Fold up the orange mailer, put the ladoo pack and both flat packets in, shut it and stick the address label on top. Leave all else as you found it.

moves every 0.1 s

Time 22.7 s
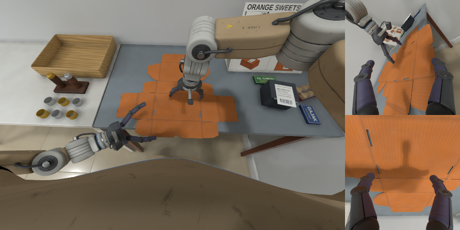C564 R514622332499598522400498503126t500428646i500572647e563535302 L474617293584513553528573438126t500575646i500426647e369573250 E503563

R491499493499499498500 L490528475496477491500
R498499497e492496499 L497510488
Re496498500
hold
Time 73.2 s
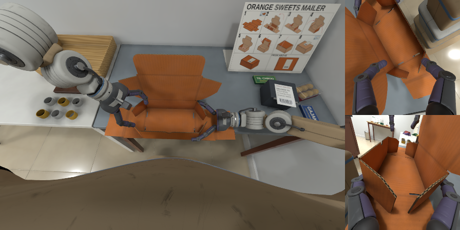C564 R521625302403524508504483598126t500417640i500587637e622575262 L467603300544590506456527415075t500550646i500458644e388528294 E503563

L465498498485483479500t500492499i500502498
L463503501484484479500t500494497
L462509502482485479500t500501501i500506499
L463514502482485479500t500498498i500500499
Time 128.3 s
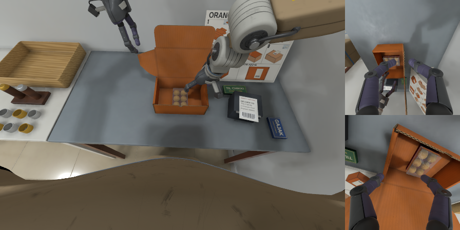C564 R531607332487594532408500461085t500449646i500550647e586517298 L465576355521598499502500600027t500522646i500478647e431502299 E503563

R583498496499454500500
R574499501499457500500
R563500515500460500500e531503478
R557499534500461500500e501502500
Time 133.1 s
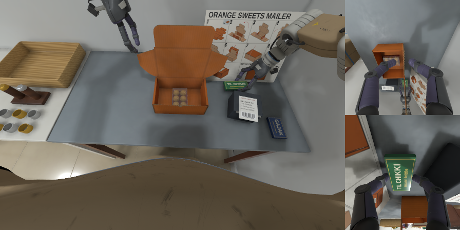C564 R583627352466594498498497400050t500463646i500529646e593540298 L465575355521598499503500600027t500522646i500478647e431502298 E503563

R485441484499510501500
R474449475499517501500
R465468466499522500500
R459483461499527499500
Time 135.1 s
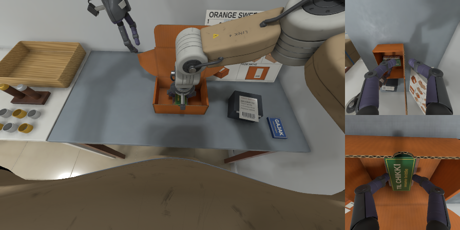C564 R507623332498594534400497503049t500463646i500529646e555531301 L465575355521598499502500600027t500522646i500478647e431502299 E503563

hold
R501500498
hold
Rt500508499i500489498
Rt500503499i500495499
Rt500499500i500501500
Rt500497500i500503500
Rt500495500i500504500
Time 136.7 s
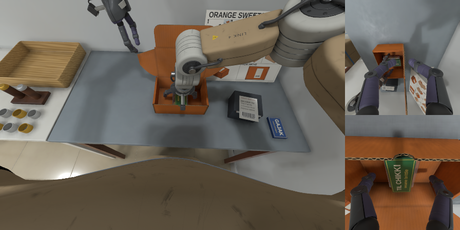C564 R507623332498594534400497503123t500430646i500570646e555532301 L465575355521598499502500600027t500522646i500478647e431502299 E503563

hold
hold
R501491499
R501480499
R501467497e502477498
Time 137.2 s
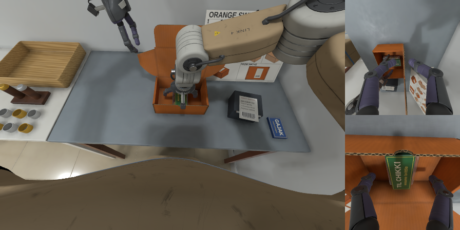C564 R507621332498594534400497502123t500430646i500570646e556529301 L465575355521598499502500600027t500522646i500478647e431502299 E503563

R502456495
R509467492499497498500
R519485490497493497500
R532497487495487495500
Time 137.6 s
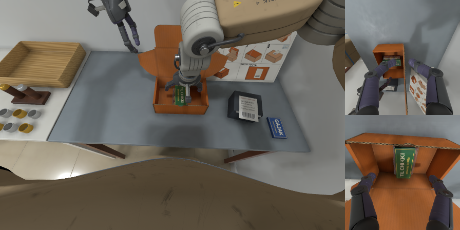C564 R510608330498594533400498499123t500430646i500569646e561520300 L465575355521598499503500600027t500522646i500478647e431502299 E503563

R544499485494483494500
R554499482492479492500
R563498479490474490500e551490493
R568498478489471489500e552489488
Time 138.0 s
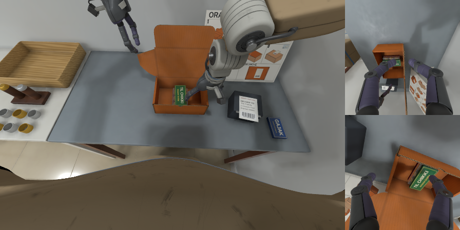C564 R533607322500598522406508467123t500430646i500569646e580517299 L465575355521598499503500600027t500522646i500478647e431502299 E503563

R574499477488469488500e551487483
R579499476487468487500e545484479
R579498476487468487500e541486477
R578498476488468487500e538493477
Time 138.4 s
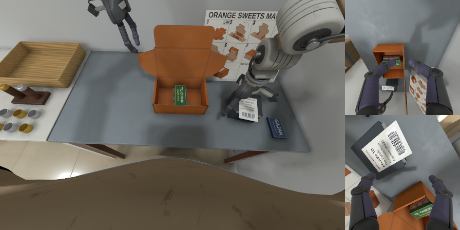C564 R562607314509599509429513431123t500430646i500569646e601511290 L465575355521598499503500600027t500522646i500478647e431502299 E503563

R577499476488469487500e535497477
R572499477489472488500e531499477
R568499478490474489500e528501477
R563505480491476489500e525507480
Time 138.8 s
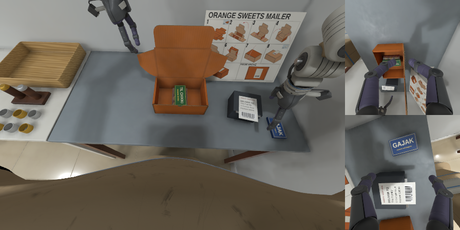C564 R597608303525597500472507404123t500430646i500569646e616510279 L465576355521598499502500600027t500522646i500478647e431502299 E503563

R557513481491478490500e520512485
R538512487494485493500
R516504494498494496500
hold
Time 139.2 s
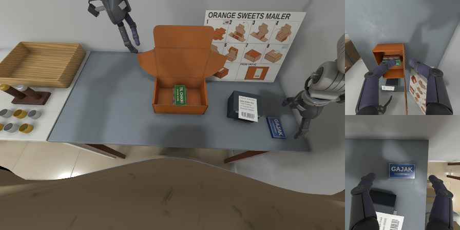C564 R614612298533594498494500400123t500430646i500569646e623514274 L464576355521598499502500600027t500522646i500478647e430502299 E503563

hold
R499498500
hold
R500507499t500501500i500497501
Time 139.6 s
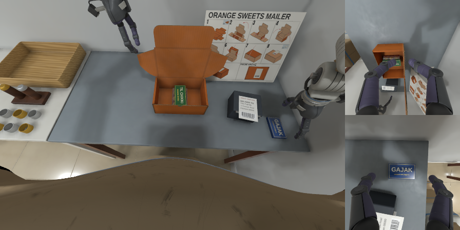C564 R614612298534594498494500400123t500430646i500569646e623514274 L465576355521598499502500600027t500522646i500478647e431502299 E503563

R503528499500499500500t500508502i500487503
R505542499t500502500i500496501e502533510
R504540499501499500500t500509502i500487503e503534507
R502530499t500498498i500505498e501528505
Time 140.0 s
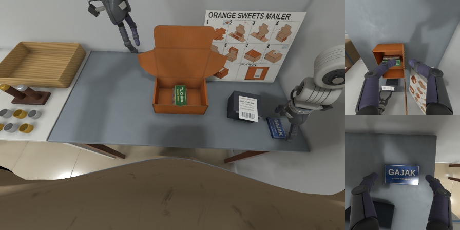C564 R616627298534594498495499400109t500435647i500561649e623525277 L465576355521598499502500600027t500522646i500478647e431502299 E503563

R500520498t500497499e500522504
R499512499e500514502
R499505499e499507502
Re500503500
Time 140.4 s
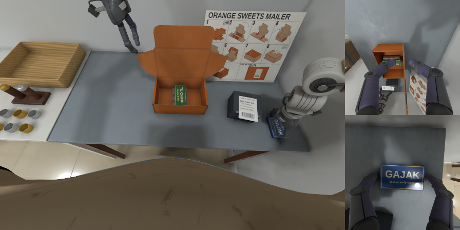C564 R616633298534594498496500400117t500432646i500566646e624530278 L464576355521598499502500600027t500522646i500478647e431502299 E503563

Ri500501500
hold
Rt500506500i500494501
Rt500505500i500494500
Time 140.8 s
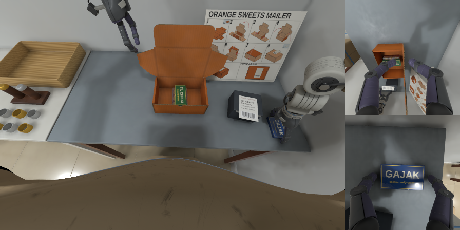C564 R616633298534594498496500400116t500433646i500566646e624530278 L465575355521598499502500600027t500522646i500478647e431502299 E503563

Rt500505500
Ri500494500
Rt500503500i500493501
Rt500503500i500492501
Rt500498500i500492501
Ri500492501
Ri500492501
Ri500492501
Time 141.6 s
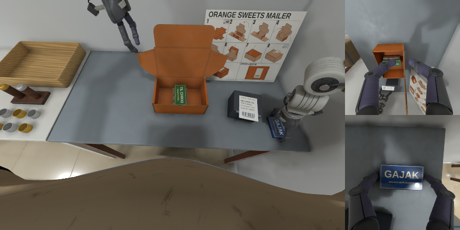C564 R616633298534594498496500400109t500435646i500561645e624530278 L465575355521598499502500600027t500522646i500478647e431502299 E503563

Ri500492501
Ri500492501
Ri500492501
Ri500492501
Rt500503500i500495501
Rt500508501i500489502
Rt500511502i500483502
Rt500511501i500481501
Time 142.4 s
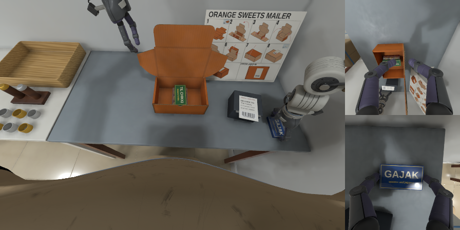C564 R616632298534594498496500400098t500440647i500555646e624530278 L465575355521598499502500600027t500522646i500478647e431502299 E503563

Rt500509501i500483501
Rt500509500
Ri500483500
Rt500509500i500482500
hold
R499494500
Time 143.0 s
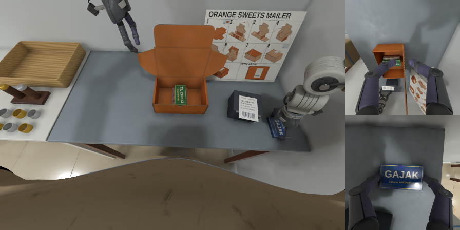C564 R616632298534594498496499400094t500442646i500553646e624530278 L465575355521598499502500600027t500522646i500478647e431502299 E503563

R499481500
R496464500501499500500
R488449502500495499500e497468497
R476444506500491499500e485459505
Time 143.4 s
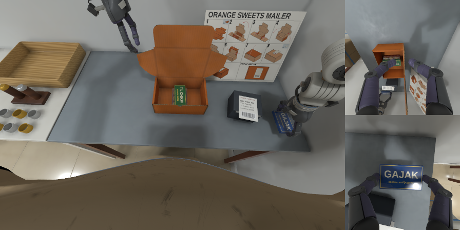C564 R613617299534594501501501400094t500441646i500552646e624522275 L464575355521598499503500600027t500522646i500478647e430502299 E503563

R463455511500485499500e473461515
R452470514499481500500e461466523
R446486516499479500500e455478529
R441495518499476500500e451491531
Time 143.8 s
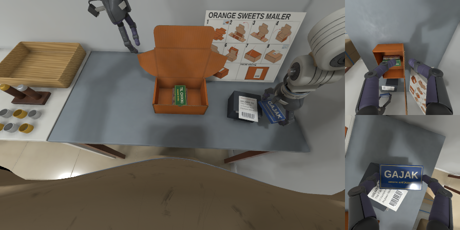C564 R593607306533594510529500404094t500441646i500552646e610508283 L465576355521598499502500600027t500522646i500478647e431502299 E503563

R434499520500473500500e448497530
R427499523500470500500e444500527
R424498524500469500500e444501521
R424499524500468501500e447503515
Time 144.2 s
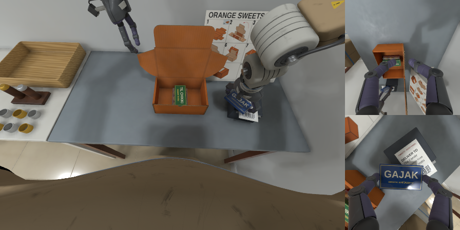C564 R562607316526594523567499426094t500441646i500552646e586507294 L465576355521598499502500600027t500522646i500478647e431502299 E503563

R425498524500467501500e452504510
R426498524500467501500e454505506
R429498523501468501500e460509504
R434498522501470501500
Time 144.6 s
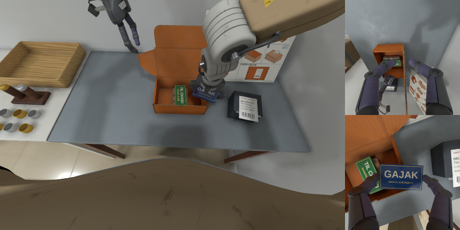C564 R530607326513594531594499465094t500441646i500552646e566509297 L465576355521598499502500600027t500522646i500478647e431502299 E503563

R442499520501474501500
R452498518501479501500
R462498514501483501500
R475500510501488501500
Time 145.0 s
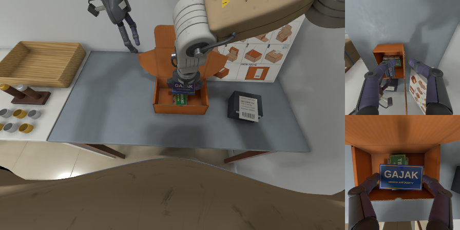C564 R510607333503594534600499494094t500441646i500552646e553512296 L465576355521598499502500600027t500522646i500478647e431502299 E503563

R488505506501494501500
R496513503501498501500
R500525501
R501529499e500529507
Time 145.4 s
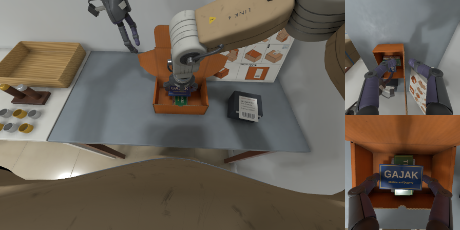C564 R507615334501594534600499498094t500441646i500552646e550518297 L465576355521598499502500600027t500522646i500478647e431502299 E503563

R501523499e503529507
R502513499t500511501i500485500
R502505498
hold
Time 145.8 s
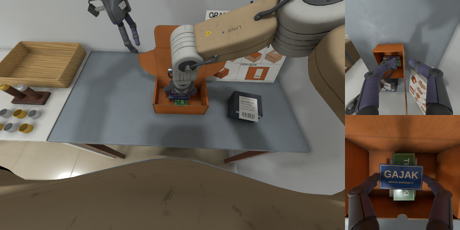C564 R507621334501594535600500498094t500441646i500552646e550525299 L465576355521598499502500600027t500522646i500478647e431502299 E503563

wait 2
Rt500506501i500491500
Rt500501500i500498500
Rt500498500i500502500
Rt500496500i500504500
Rt500495500i500508500
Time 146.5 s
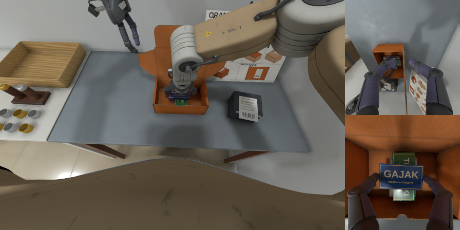C564 R507621334501594534600500498099t500438646i500555646e550525299 L465576355521598499502500600027t500522646i500478647e431502299 E503563

Rt500497500
Rt500502500i500504500
hold
R501496499
